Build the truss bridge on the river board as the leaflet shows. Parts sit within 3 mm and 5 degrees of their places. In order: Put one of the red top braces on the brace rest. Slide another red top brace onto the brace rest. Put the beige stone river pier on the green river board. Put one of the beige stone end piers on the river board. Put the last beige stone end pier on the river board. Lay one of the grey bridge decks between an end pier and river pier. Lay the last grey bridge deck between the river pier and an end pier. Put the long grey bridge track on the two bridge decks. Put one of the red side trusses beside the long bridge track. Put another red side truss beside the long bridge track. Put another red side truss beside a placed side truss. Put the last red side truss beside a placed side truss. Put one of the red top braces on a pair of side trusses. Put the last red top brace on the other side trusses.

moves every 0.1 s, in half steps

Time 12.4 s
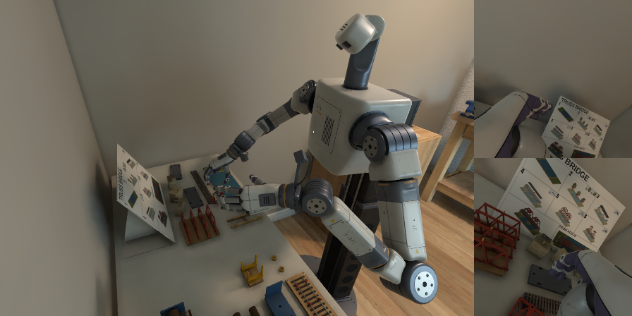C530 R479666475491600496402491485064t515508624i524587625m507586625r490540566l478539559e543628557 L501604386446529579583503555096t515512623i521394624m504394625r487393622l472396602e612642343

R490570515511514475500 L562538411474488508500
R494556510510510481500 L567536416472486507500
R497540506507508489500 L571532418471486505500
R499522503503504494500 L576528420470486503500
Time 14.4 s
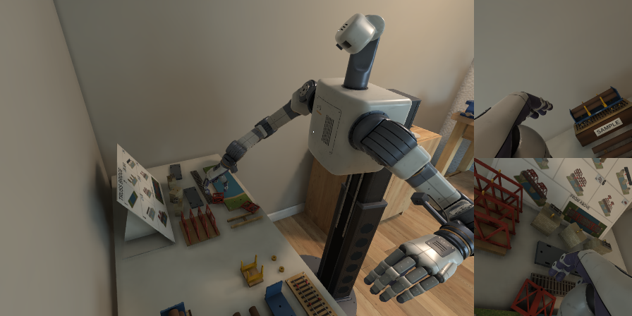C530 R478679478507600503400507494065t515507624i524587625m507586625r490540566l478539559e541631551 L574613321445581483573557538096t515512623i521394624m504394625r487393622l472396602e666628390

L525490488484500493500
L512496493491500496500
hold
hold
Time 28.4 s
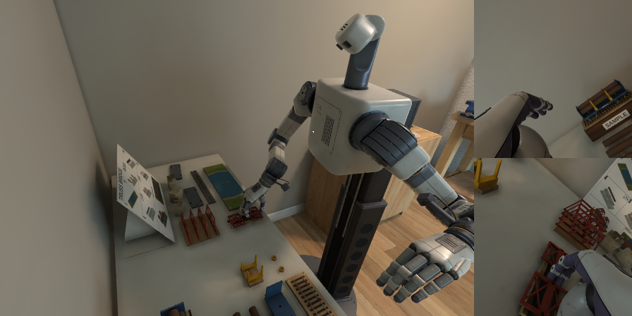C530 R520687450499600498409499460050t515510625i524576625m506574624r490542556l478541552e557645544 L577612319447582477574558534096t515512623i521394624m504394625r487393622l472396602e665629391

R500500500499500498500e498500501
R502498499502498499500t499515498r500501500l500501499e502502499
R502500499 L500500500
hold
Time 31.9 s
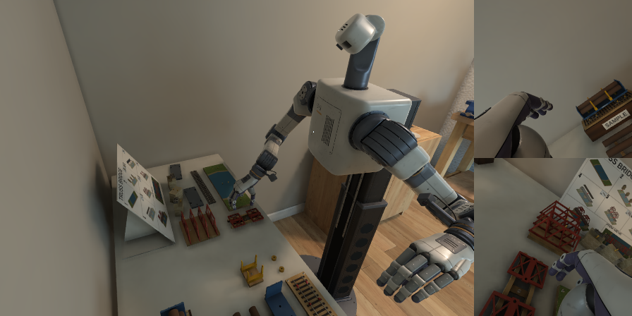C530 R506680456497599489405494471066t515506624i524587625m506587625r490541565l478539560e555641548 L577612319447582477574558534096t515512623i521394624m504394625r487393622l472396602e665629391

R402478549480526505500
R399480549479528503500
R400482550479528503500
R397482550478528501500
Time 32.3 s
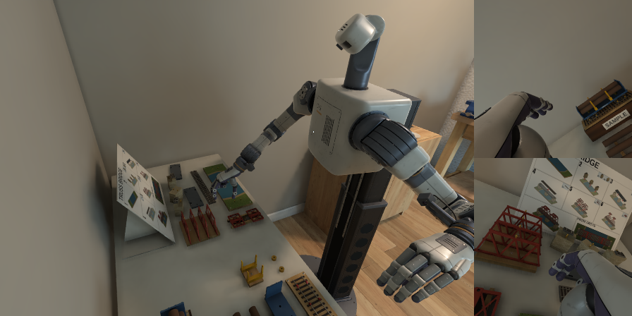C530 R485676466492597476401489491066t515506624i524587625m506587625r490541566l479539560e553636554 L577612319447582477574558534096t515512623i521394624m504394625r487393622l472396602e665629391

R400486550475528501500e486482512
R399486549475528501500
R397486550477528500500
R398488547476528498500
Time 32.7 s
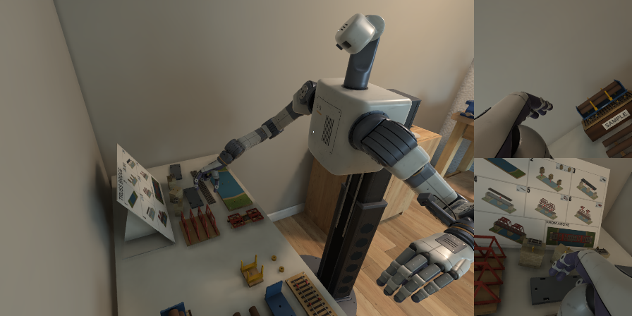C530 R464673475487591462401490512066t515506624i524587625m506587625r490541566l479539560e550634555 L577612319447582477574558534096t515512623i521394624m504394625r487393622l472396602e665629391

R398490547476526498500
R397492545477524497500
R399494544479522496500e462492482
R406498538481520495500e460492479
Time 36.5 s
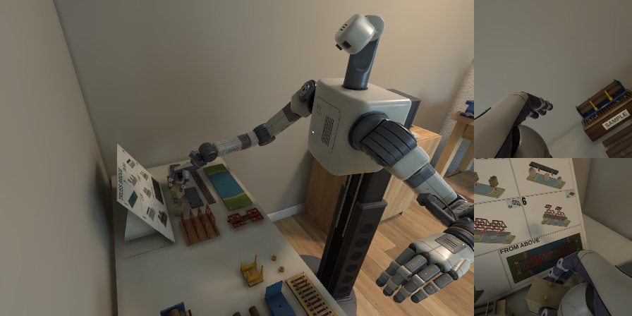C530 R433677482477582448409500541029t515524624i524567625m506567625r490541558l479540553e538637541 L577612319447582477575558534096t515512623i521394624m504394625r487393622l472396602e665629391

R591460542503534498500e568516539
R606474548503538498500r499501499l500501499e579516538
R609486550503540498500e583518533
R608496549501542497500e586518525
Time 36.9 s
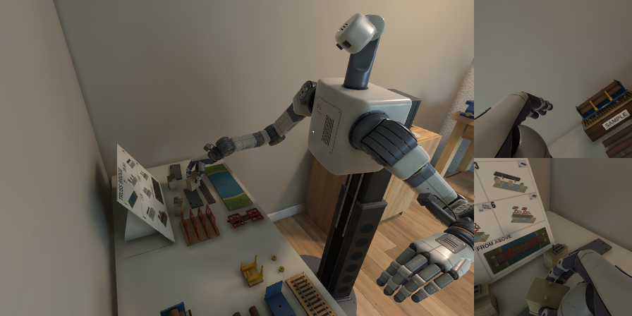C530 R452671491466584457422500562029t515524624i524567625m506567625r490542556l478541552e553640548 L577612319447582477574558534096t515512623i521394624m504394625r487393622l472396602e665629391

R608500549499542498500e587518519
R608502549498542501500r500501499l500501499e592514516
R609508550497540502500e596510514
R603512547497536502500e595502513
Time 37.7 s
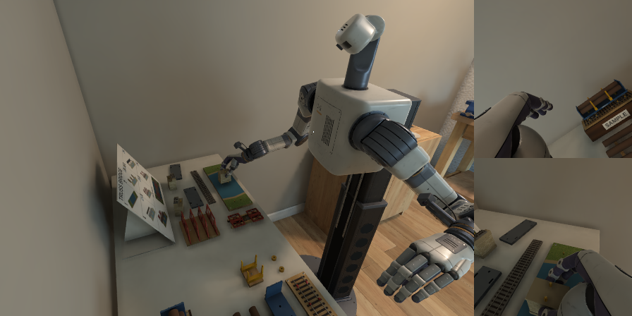C530 R488675508448581473457502590029t515524624i524567625m506567625r490543556l478542551e585643553 L577612319447582477574558534096t515512623i521394624m504394625r487393622l472396602e665629391

R505510501
hold
hold
hold
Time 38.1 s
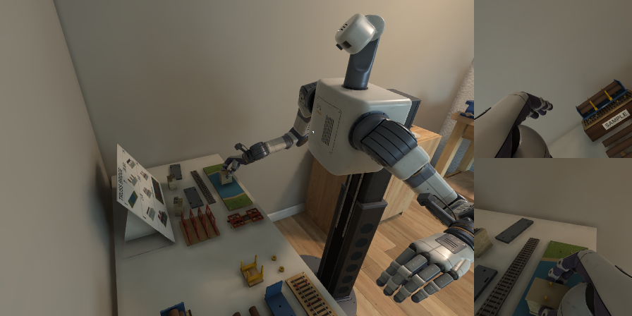C530 R488676508448582474458502591029t515524624i524567625m506567625r490543556l478542551e586643553 L577612319447582477575558534096t515512623i521394624m504394625r487393622l472396602e665629391

R500502500501500502500
R500504500502500503500
R500508500502500503500
R500506500
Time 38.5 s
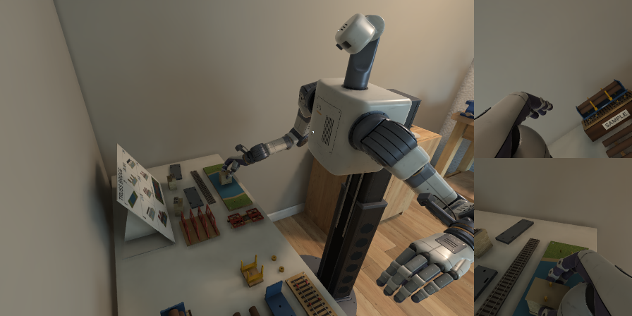C530 R488677509447581475458500591029t515524624i524567625m506567625r490543556l478542551e587643552 L577612319447582477574558534096t515512623i521394624m504394625r487393622l472396602e665629391

R500506500501500502500
R500506500
R500508500
R500508500
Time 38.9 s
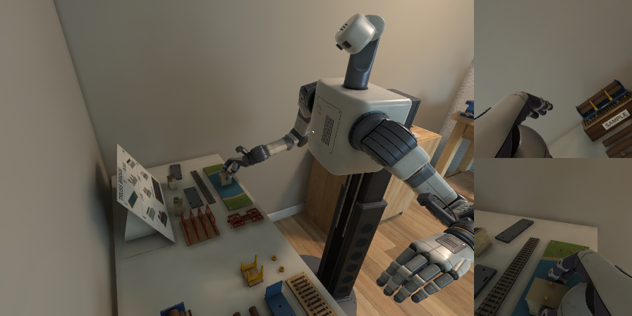C530 R488679508446581475458500591029t515524624i524567625m506567625r490543556l478542551e587643552 L577612319447582477574558534096t515512623i521394624m504394625r487393622l472396602e665629391

R500508500
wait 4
Rt501517496i499491498m500491497
Rt500506499i499497499m500497499
Rt500499500i500501500m500501500
Rt500497500i500503500m500503500
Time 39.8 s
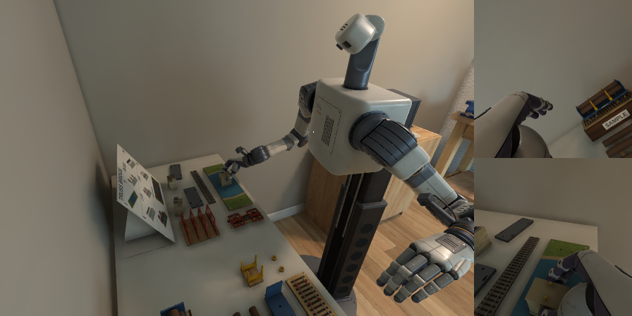C530 R488679509446581475458500591032t515522624i524568625m506568625r490543556l478542551e587644552 L577612319447582477574558534096t515512623i521394624m504394625r487393622l472396602e665629391

Rt500495500i500505500m500505500
Rt500485500i500517500m500517500r500499502l500499501
Rt500474500i500526500m500527500r500498506l501498505
Rt500478500i500523500m500524500r500498505l500498504
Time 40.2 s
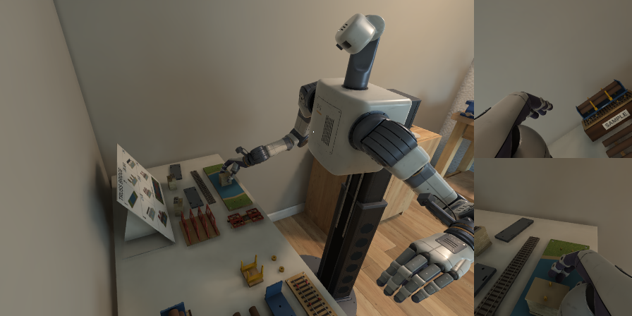C530 R488679508446581475458500591071t515503625i524589626m507589626r490541559l478540553e587644552 L577612319447582477574558534096t515512623i521394624m504394625r487393622l472396602e665629391

Ri500514500r500498504l501499506
Rr500499505
Rl501500504
Rr500501503
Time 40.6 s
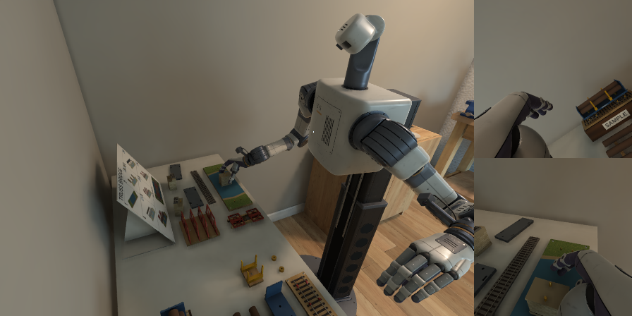C530 R488679509446581475458500591088t515495624i524598626m507598625r490540565l479539558e587644552 L577612319447582477574558534096t515512623i521394624m504394625r487393622l472396602e665629391

Rr500500502
R504490502
R506478503
R511464503e498492513
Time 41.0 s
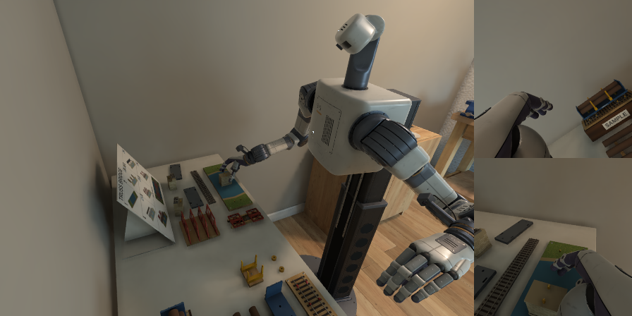C530 R489677509446581475459500591088t515495624i524598626m507598625r490540566l479539559e588643552 L577612319447582477574558534096t515512623i521394624m504394625r487393622l472396602e665629391

R509454499e494494510
R495456482503504501500e477512483
R474464459503508501500e455534450
R451478434506512503500e430550413
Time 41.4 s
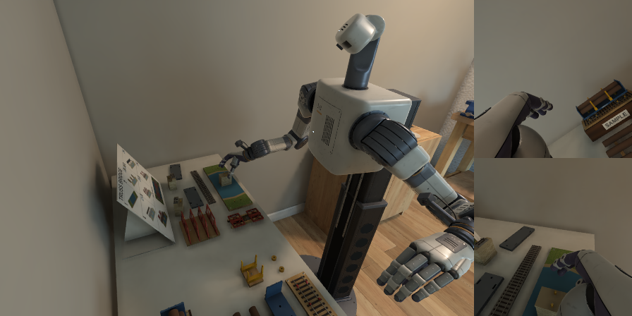C530 R487668504445581479462498592088t515495624i524598626m507598625r490540566l479539559e583645549 L578612320447582477574558534096t515512623i521394624m504394625r487393622l472396602e665629391

R433484416509514504500e414554390
R425490405507516505500e406544376
R425492405506516503500e409528377
R426494407503516501500e414514381
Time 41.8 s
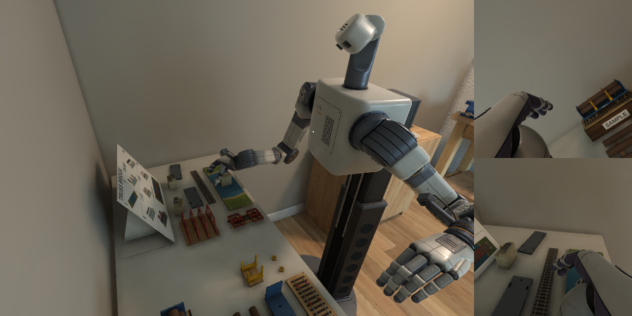C530 R472667486441580489472492596088t515495624i524598626m507598625r490540566l479539559e566654526 L577612319447582477575558534096t515512623i521394624m504394625r487393622l472396602e665629391

R426496407497514499500e417500386
R423500410495512499500
R422504411493512495500
R427508422493510495500
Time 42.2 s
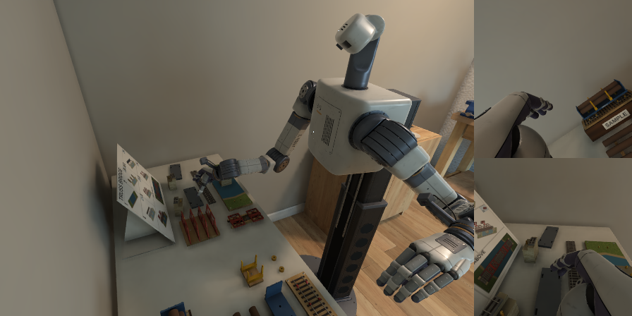C530 R456667468442581492481497598088t515495624i524598626m507598625r490540566l479539559e549652503 L577612319447582477575558534096t515512623i521394624m504394625r487393622l472396602e665629391

R436512433493508495500
R454516455
R469516474497502499500
R486512492
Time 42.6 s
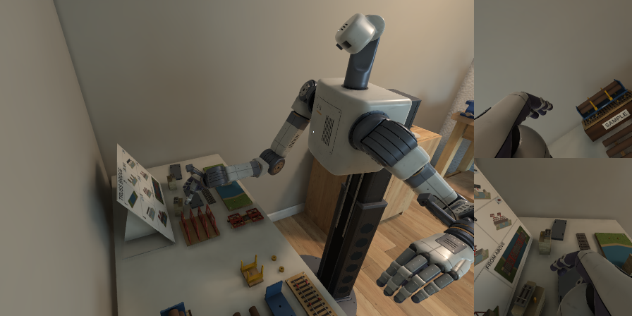C530 R447670459443582491484499599088t515495624i524598626m507598625r490540566l479539559e541648491 L577612319447582477575558534096t515512623i521394624m504394625r487393622l472396602e665629391

hold
hold
hold
hold
R495506499t500505500i500496500m500495500e489496509
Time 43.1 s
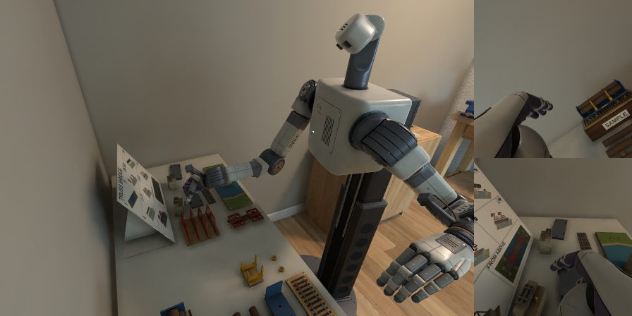C530 R447670459443582491484500599088t515495624i524598626m507598625r490540566l479539559e541647491 L577612319447582477574558534096t515512623i521394624m504394625r487393622l472396602e665629391

R487516498e481492511
R478528499t500505500m500495500e475488509
R473538497t500505500i500497500m500495500e479486500
R470542496t500505500i500496500m500495500e482486492
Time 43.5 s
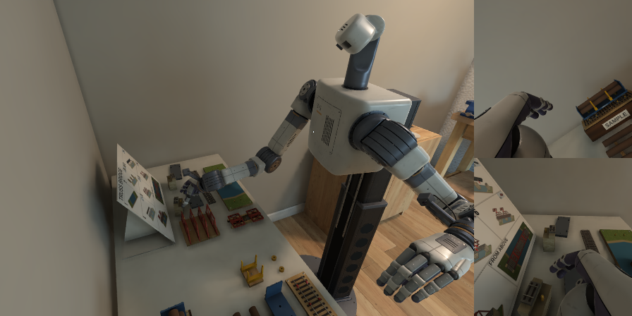C530 R443675459443582491484499599077t515501624i524594626m506592625r490540566l479539559e537645492 L577612319447582477575558534096t515512623i521394624m504394625r487393622l472396602e665629391

R472542495497500499500t500505500m500495500e483488487
R479530496t500505500i500496500m500495500e484490493
R487520498t500505500i500496500m500495500e486490499
R493510500t500505500m500495500e491494501
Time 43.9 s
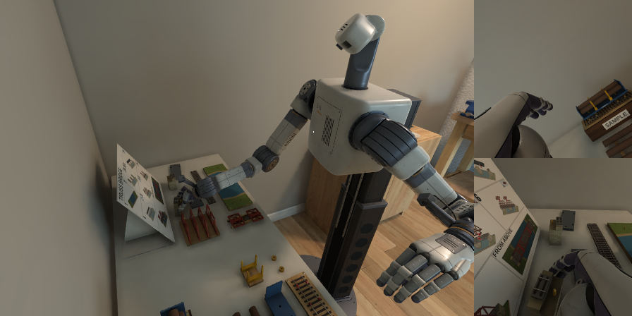C530 R439682458443582490484501599065t515507624i524588626m506586625r490540566l479539559e534643491 L577612319447582477574558534096t515512623i521394624m504394625r487393622l472396602e665629391

Rt500504500i500496500m500495500
Rt500504500i500496500m500495500
Rt500504500i500496500m500495500
Rt500504500i500496500m500495500
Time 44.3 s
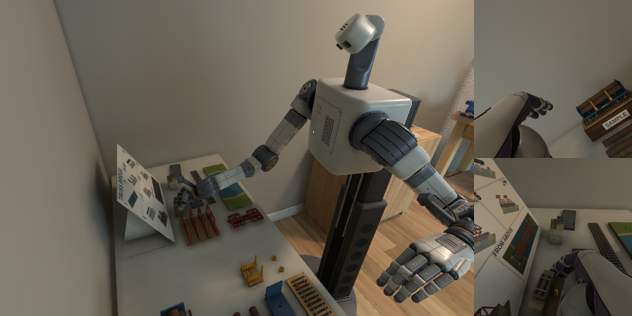C530 R438682458443582490484501599056t515511624i524584626m506581625r490540566l479539559e533643491 L577612319447582477574558534096t515512623i521394624m504394625r487393622l472396602e665629391

Rt500499500i500496500m499500500
Ri500495500
Ri500495500
Ri500495500m501500500
Rt501508499i499497499m501496499r500500499
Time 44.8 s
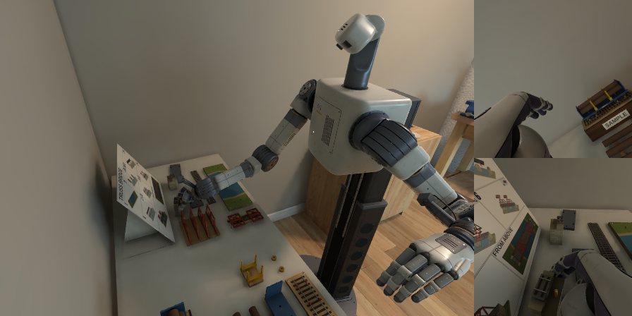C530 R439682458443582490484501599055t515510624i524579626m506581625r490540566l479539559e533643491 L577612319447582477574558534096t515512623i521394624m504394625r487393622l472396602e665629391

Rt501517498i499494499m500492498r500500497l500500498
Rt502524496i499491498m500489497
Rt501522497i499489499r500500497l501500497
Rt501523497i499488498m500489498r500500497
Rl501501498
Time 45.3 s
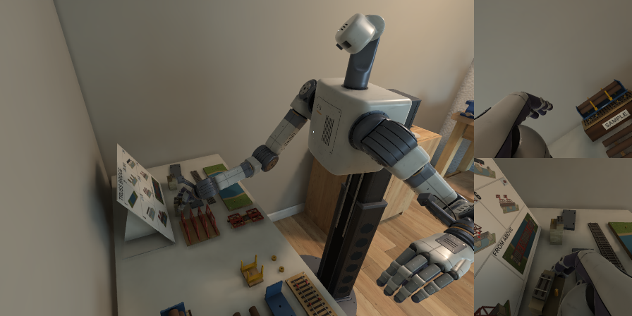C530 R439682458443582490484501599051t515513624i524578625m507579625r490540562l479540556e533643491 L577612319447582477574558534096t515512623i521394624m504394625r487393622l472396602e665629391

Rr500500497l500500498
Rl500500498
Rr500501497l500500498
hold
Rr500501498l500501498
R500498500
R502490499502498499500r500501498l500501498
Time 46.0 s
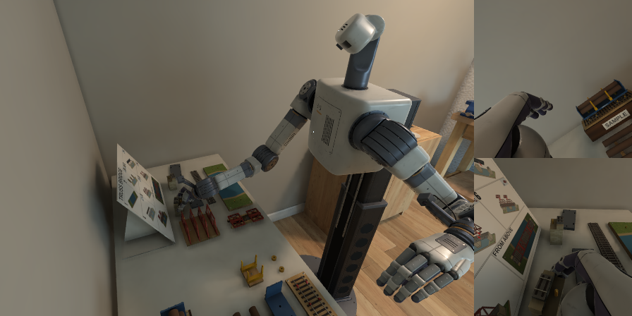C530 R439682458443582490484501599051t515513624i524578625m506579625r490541558l478541552e533643491 L577612319447582477574558534096t515512623i521394624m504394625r487393622l472396602e665629391

R503480501503496498500
R515474505504488495500
R528474509507478492500t502523496r499502499
R542476513510470490500
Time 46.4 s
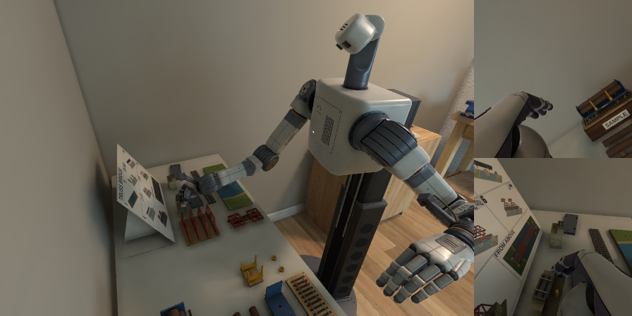C530 R441678459447584488476498597051t514513624i524578625m506578625r490542556l478541551e535644495 L577612319447582477575558534096t515512623i521394624m504394625r487393622l472396602e665629391

R547478514510464490500
R547484514509462488500e524516569
R546488513507462489500e521512569
R545492514507462489500e521508569
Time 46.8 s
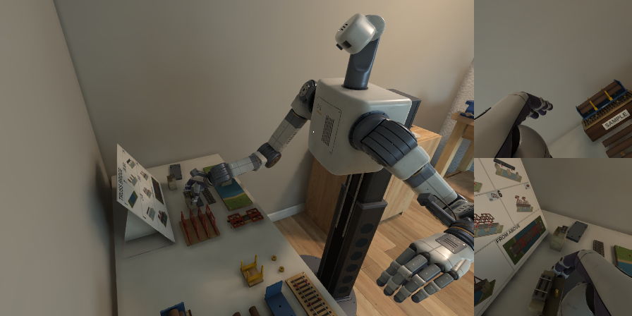C530 R451675462458589482452495588051t514513624i524578625m506578625r490543556l478541551e540648508 L577612319447582477574558534096t515512623i521394624m504394625r487393622l472396602e665629391

R545492514506462490500e523504568
R545492514504460491500
R544494512504460491500
R542494513502460492500
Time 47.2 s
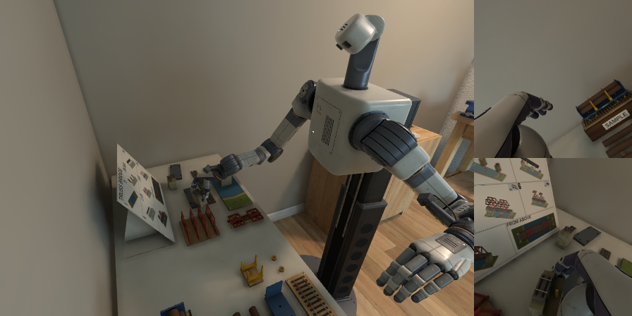C530 R461674464470592475430496571051t514513624i524578625m506578625r490543556l478541551e545648522 L577612319447582477574558534096t515512623i521394624m504394625r487393622l472396602e665629391

R542494513499460491500
R540494514498460492500
R542496513499460494500
R542496513497460495500e517474573
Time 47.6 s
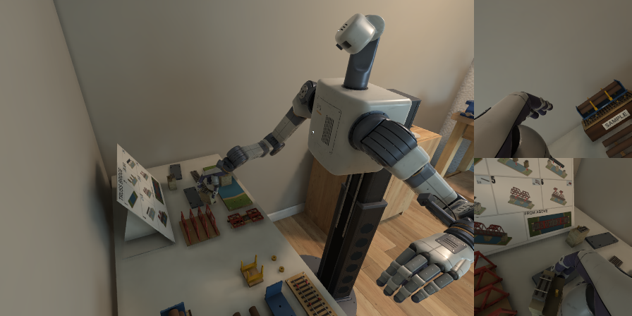C530 R470673466483593468413500548051t514513624i524578625m506578625r490543556l478541551e549646535 L577612319447582477574558534096t515512623i521394624m504394625r487393622l472396602e665629391

R540496514495460496500e515468574
R540498514493460495500e517464573
R542498513493460495500
R542498513492462498500
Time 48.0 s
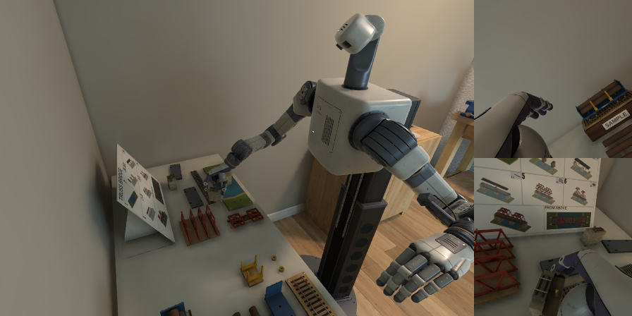C530 R479672468495592462403504522051t514513624i524578625m506578625r490543556l478541551e552639550 L577612319447582477574558534096t515512623i521394624m504394625r487393622l472396602e665629391

R542498513490460499500
R545498514489460497500t503523496
R545498514487462498500
R547502514486462499500
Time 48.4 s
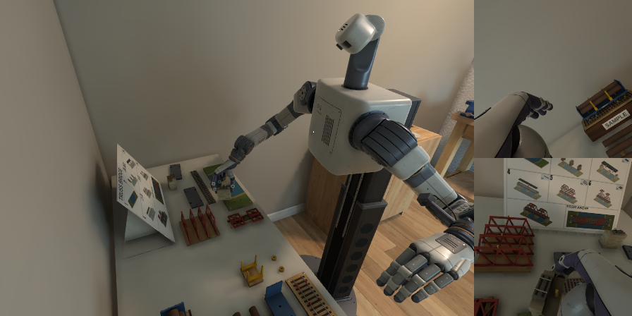C530 R488672471508589456400506495051t515513624i524578625m506578625r490543556l478541551e556630562 L577612319447582477574558534096t515512623i521394624m504394625r487393622l472396602e665629391

R549504513486462499500
R547506514485464502500
R545510514485466502500
R537512513487472501500
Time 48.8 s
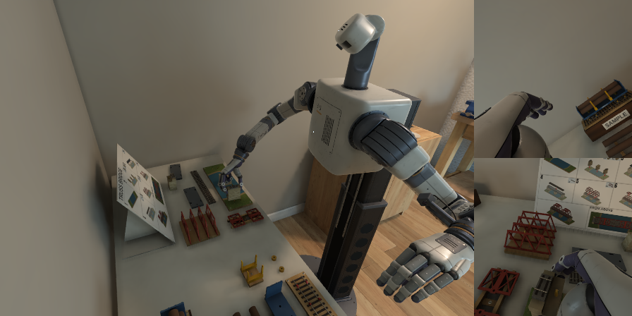C530 R498673473519585450405503469051t515513624i524578625m506578625r490543556l478541551e559618572 L577612319447582477574558534096t515512623i521394624m504394625r487393622l472396602e665629391

R526512508490482499500
R516512504493488500500
R508510502496492500500
R501506502
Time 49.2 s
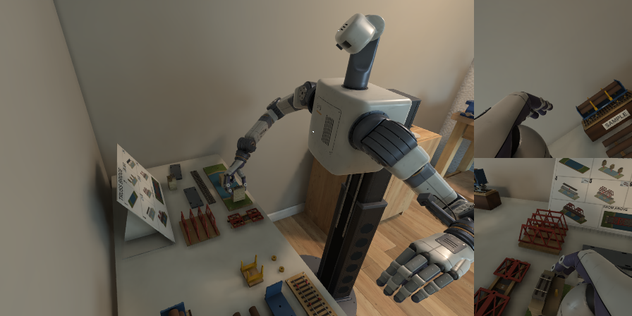C530 R502676474524582448409501459051t515513624i524578625m506578625r490543556l478541551e558614575 L577612319447582477574558534096t515512623i521394624m504394625r487393622l472396602e665629391

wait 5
R502500499
hold
hold
hold
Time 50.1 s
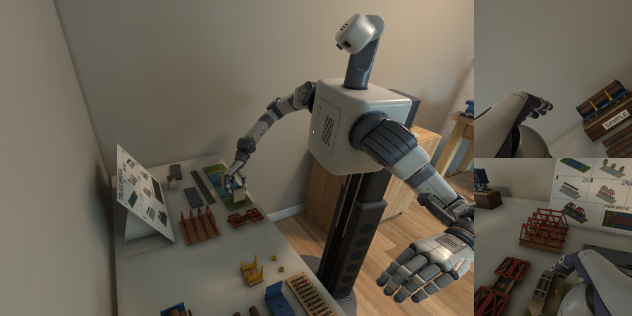C530 R502676474525582448409501459051t515513624i524578625m506578625r490543556l478541551e558614575 L577612319447582477574558534096t515512623i521394624m504394625r487393622l472396602e665629391

R500500500500498500500
R501504497501498502500
R499506498
R502506499503500501500
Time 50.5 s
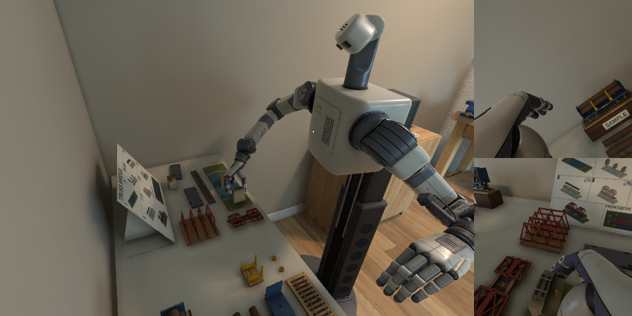C530 R502677474524582449409501458051t515513624i524578625m506578625r490543556l478541551e558614575 L577612319447582477575558534096t515512623i521394624m504394625r487393622l472396602e665629391

R500506500
R500506500
R500506500
R501508502
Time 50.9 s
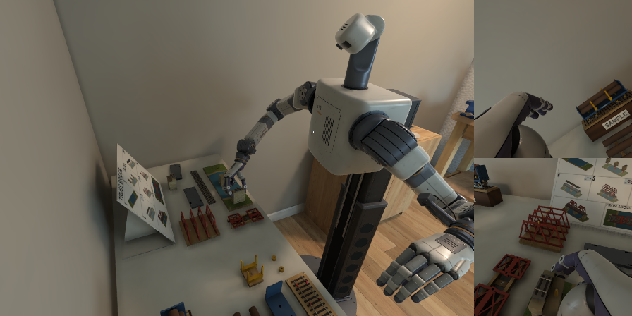C530 R502678474524583449409501458051t515513624i524578625m506578625r490543556l478541551e558615574 L577612319447582477575558534096t515512623i521394624m504394625r487393622l472396602e665629391

R501510502
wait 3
Rt500513499i500494500m499494499
Rt500501500i500499500m500499500
Rt500498500i500502500m500502500
R500502500t500496500i500504500m500504500
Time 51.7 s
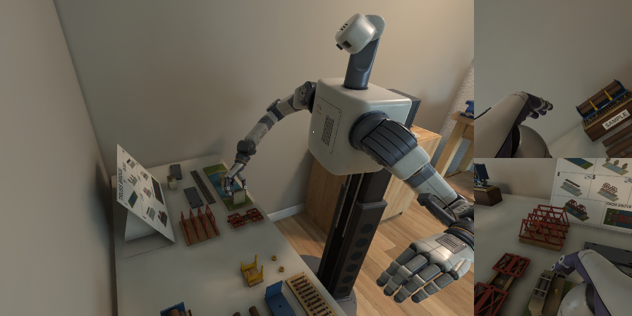C530 R502679474524583449409501458053t515511624i524580625m506580625r490543556l478541551e558615574 L577612319447582477574558534096t515512623i521394624m504394625r487393622l472396602e665629391

Rt500492500i500509500m500509500r500499502l500500502
Rt500482500i500519500m500519500r500498504l500499503
Rt500486500i500516500m500516500r500499503
Ri500509500m500510500r500499506l501498505
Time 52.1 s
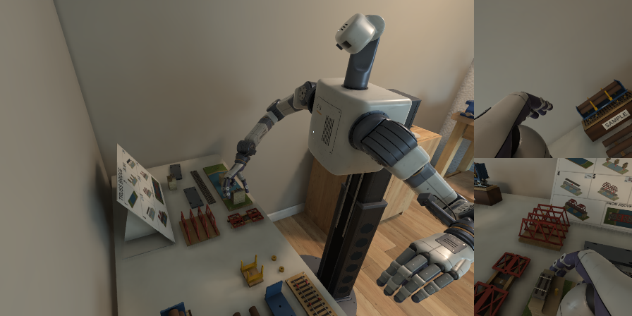C530 R502680474524583449409501458086t515496625i524597626m506596626r490541559l478540554e558616574 L577612319447582477574558534096t515512623i521394624m504394625r487393622l472396602e665629391

Rm500502500l501500503
Rl500500503
Rr500500502l500500502
Rr500500502
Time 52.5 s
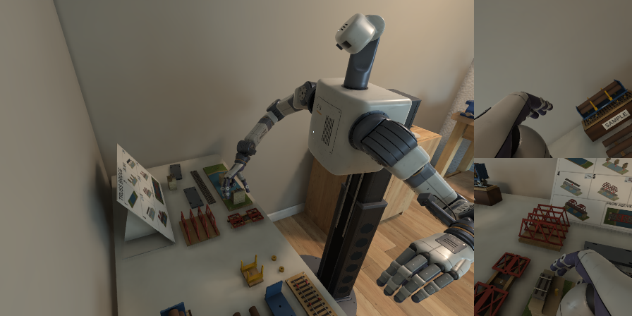C530 R502680474524583449409501458089t515495624i524598626m506599626r490541564l478540557e558616574 L577612319447582477574558534096t515512623i521394624m504394625r487393622l472396602e665629391

R499494503
R498486504r500500502l501500501
R495472507r500499501
R494458513500502500500l501500501
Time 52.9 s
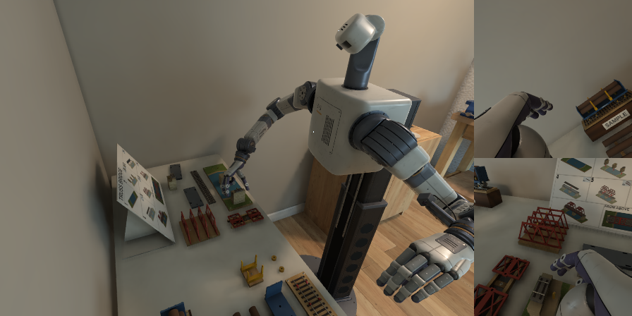C530 R502676475524583449409501458089t515495624i524598626m506599626r490540566l479539559e557614575 L577612319447582477574558534096t515512623i521394624m504394625r487393622l472396602e665629391

R482452517504508500500
R465460523508518498500
R450474526512526498500
R441482529514532497500
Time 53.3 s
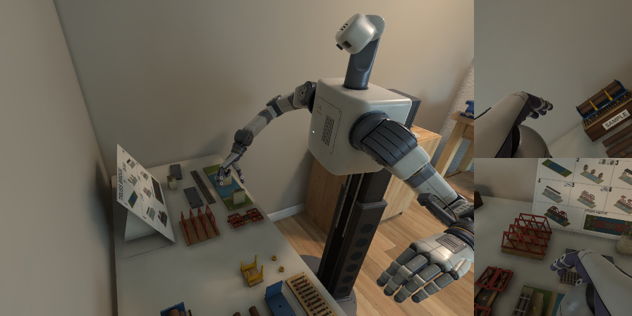C530 R494669480519586452404505471089t515495624i524598626m506599626r490540566l479539559e557611576 L577612319447582477574558534096t515512623i521394624m504394625r487393622l472396602e665629391

R437486527515536498500
R437490527513538499500e486522483
R439492526512536500500
R440494525512536500500
